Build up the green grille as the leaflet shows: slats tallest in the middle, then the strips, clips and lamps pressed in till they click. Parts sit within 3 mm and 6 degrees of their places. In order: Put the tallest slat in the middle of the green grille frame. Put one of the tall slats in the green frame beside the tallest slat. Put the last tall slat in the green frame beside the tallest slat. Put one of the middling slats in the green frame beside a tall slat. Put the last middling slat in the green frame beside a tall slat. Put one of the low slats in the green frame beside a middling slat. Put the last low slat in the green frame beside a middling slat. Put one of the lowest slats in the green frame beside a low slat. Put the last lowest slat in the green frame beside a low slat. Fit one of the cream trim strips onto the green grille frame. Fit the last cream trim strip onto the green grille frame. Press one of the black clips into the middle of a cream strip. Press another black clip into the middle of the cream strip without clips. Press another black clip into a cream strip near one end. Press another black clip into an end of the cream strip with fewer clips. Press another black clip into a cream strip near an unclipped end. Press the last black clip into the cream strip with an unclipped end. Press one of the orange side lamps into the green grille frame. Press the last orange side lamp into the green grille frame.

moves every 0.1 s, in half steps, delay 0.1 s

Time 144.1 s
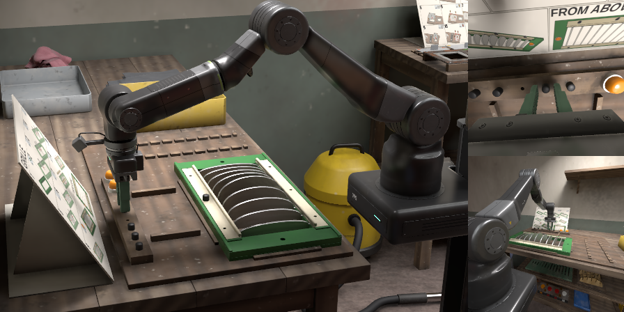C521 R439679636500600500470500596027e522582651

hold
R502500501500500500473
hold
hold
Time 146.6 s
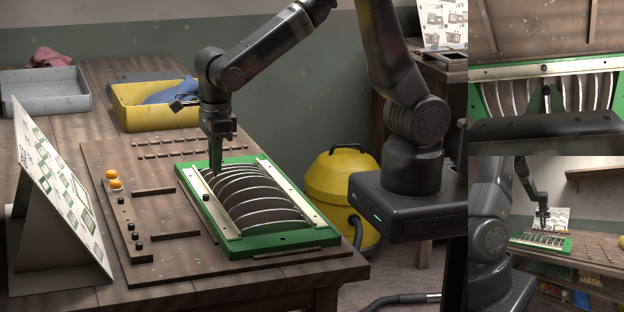C521 R488662650500600500470500596013e562544665

R606494532
R604496531
R602500530
R592508528
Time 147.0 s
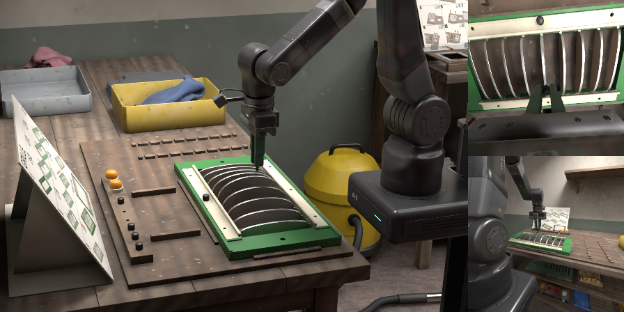C521 R515661658500600500470500596013e579537672

R579516523
R550528515
R521540507
R506544502
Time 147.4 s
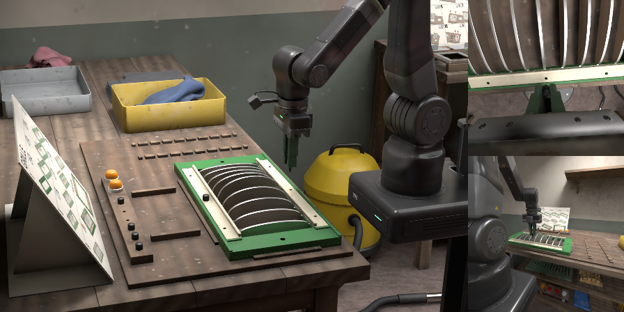C521 R531663663500600500470500596013e589534675

R502536501
R500520500
hold
hold
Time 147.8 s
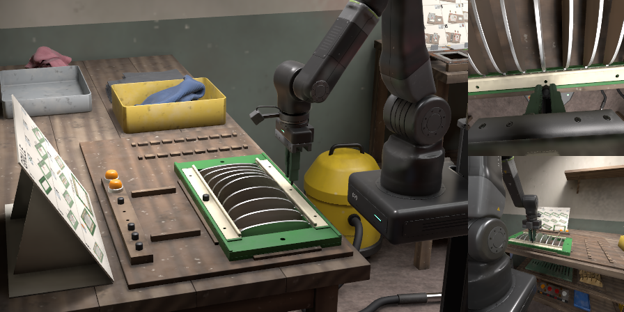C521 R532672663500600500470500596013e582536672

hold
R500508500
R500516500
R500522500
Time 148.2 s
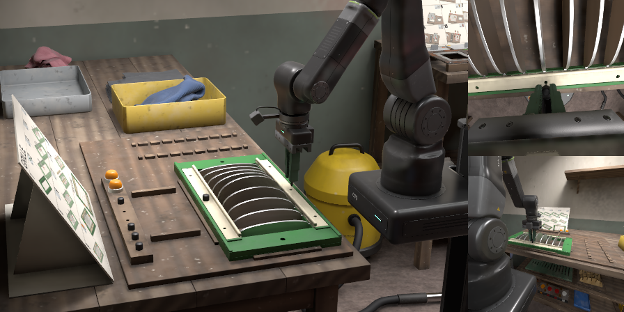C521 R532673663500600500470500596013e581536671

R500524500
R500522500
R502518501
R502514501
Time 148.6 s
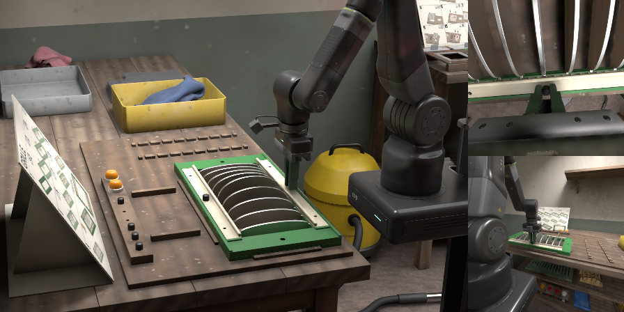C521 R532678663500600500470500596013e576538668

R502516501
hold
hold
R502504501
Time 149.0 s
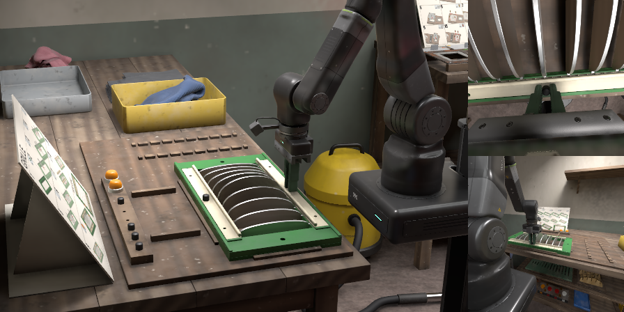C521 R532679663500600500470500595013e575538668

R502494501
R502490501
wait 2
R502490501500500500514
hold
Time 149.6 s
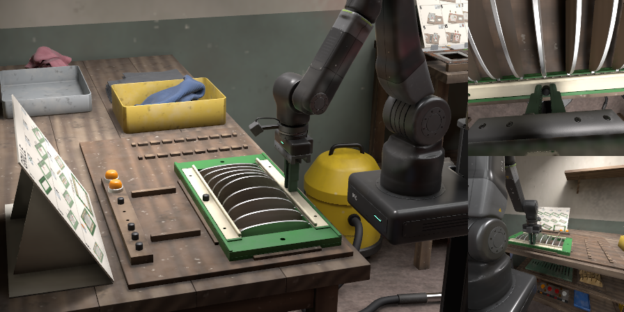C521 R532679663500600500470500595013e575539668

hold
hold
hold
hold
R502494501
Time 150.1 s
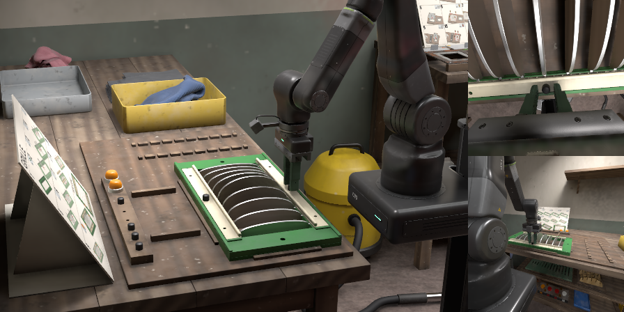C521 R532677663500600500470500595027e576538669

R502484501
R502470501
R502458501
R494456498
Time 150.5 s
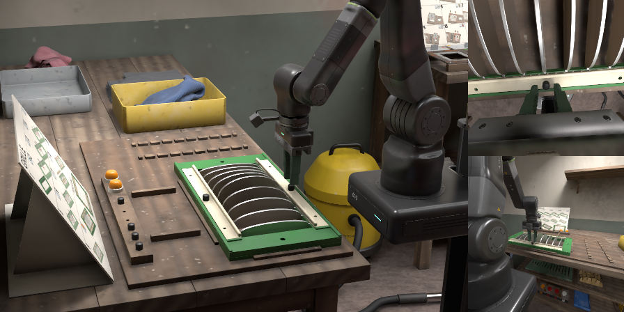C521 R532672663500600500470500595027e580537671

R485462489
R463474474
R438484456
R419492444
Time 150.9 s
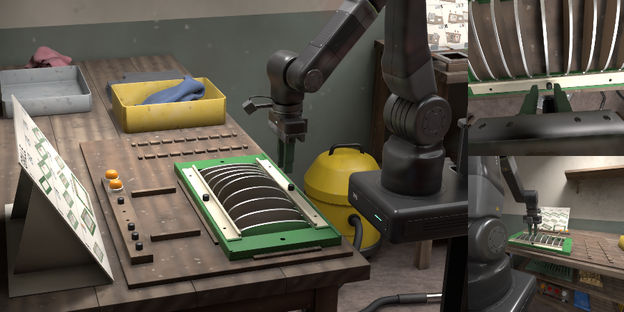C521 R526665659500600500470500595027e585535673

R414498437
R414502437
R415502440
R415502440
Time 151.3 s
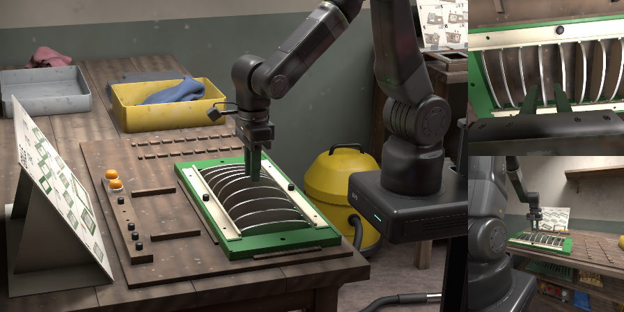C521 R509665647500600501470500596027e571540665

R414502437
R414502437
R415502440
R415502440
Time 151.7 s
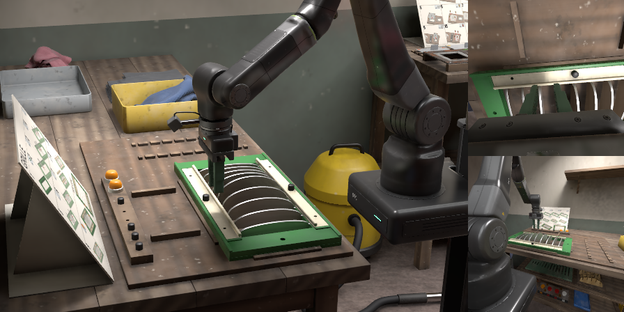C521 R487665631501600501470500596027e558549655

R415502440
R415502440
R415502438
R419506440
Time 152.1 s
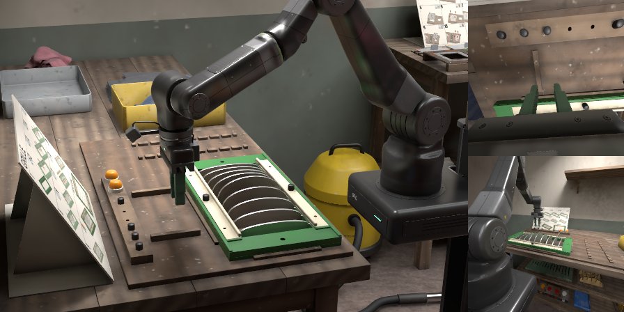C521 R467666617501600501470500596027e545561646

R421508445
R433512454
R451520466
R472526479
